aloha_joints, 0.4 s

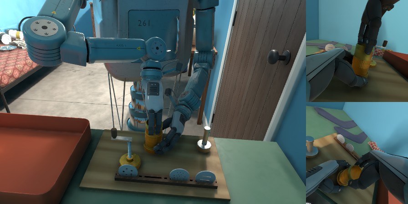R joints 69 28 -97 118 32 -98 115, 400 -93 106, -9 5 -99, 92 -37 -10, 46, tips 13 16 124, 22 76 125, 4 78 125. L joints 9 10 -45 83 57 -9 10, 395 -91 28, 3 -85 -53, -97 9 -21, 58, tips 18 -15 125, 21 -91 125, 4 -85 127. Torso joints 340. Base. Camera 881 -296 490, -80 32 -51, 35 93 3
[0.153, 0.168, -0.780, 1.454, 1.000, -0.162, 0.167, 0.61, 0.018, -0.015, 0.125, 0.021, -0.091, 0.125, 0.004, -0.085, 0.127, 1.208, 0.481, -1.690, 2.054, 0.551, -1.703, 2.001, 0.48, 0.013, 0.016, 0.124, 0.022, 0.076, 0.125, 0.004, 0.078, 0.125, 0.340, 0.000, 0.000, 0.000]

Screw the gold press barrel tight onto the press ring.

[0.150, 0.165, -0.776, 1.454, 0.995, -0.164, 0.168, 0.45, 0.018, -0.030, 0.123, 0.022, -0.091, 0.125, 0.004, -0.070, 0.125, 1.171, 0.411, -1.641, 1.981, 0.605, -1.847, 2.189, 0.33, 0.018, 0.046, 0.117, 0.021, 0.060, 0.122, 0.004, 0.069, 0.123, 0.339, 0.000, 0.000, 0.000]
